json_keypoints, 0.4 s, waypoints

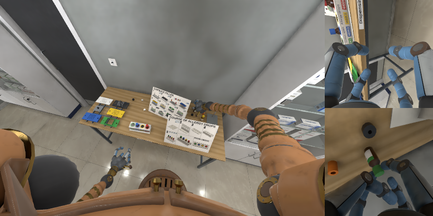R 861 -316 879, 55 17 -82, 79 23 57, 0, tips 0 34 121, 19 0 179, 0 45 179, -19 1 180. L 343 364 813, 82 -6 -57, -46 -68 -58, 70, tips 0 45 179, 45 0 178, 0 -45 179, -44 0 179. Base. Head 4 54. Camera 108 6 1857, 59 4 -81, 8 -100 0
{"right": {"points": [795.2, -336.2, 977.4, 853.2, -318.5, 873.4, 868.9, -313.9, 884.8], "thumb": [0.0, 34.0, 121.3], "index": [19.0, 0.2, 179.4], "middle": [0.1, 45.0, 178.7], "ring": [-19.3, 0.5, 179.8]}, "left": {"points": [245.1, 372.0, 881.4, 322.6, 333.9, 786.8, 363.7, 394.5, 838.4], "thumb": [0.0, 44.6, 178.5], "index": [44.7, 0.3, 178.3], "middle": [-0.1, -44.6, 179.1], "ring": [-44.3, 0.0, 178.5]}, "base": [0.0, 0.0, 0.000], "head": [0.076, 0.935]}

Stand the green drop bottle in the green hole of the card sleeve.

{"right": {"points": [794.7, -336.5, 978.5, 852.6, -318.9, 874.4, 868.5, -314.2, 886.0], "thumb": [0.0, 34.2, 122.1], "index": [7.0, 0.2, 174.4], "middle": [0.1, 44.7, 179.2], "ring": [-7.6, -0.7, 174.5]}, "left": {"points": [245.4, 371.7, 881.3, 322.7, 333.6, 786.6, 364.0, 394.4, 838.5], "thumb": [0.0, 44.7, 178.6], "index": [45.1, 0.3, 178.4], "middle": [-0.1, -45.0, 178.8], "ring": [-44.7, 0.0, 178.6]}, "head": [0.075, 0.935]}
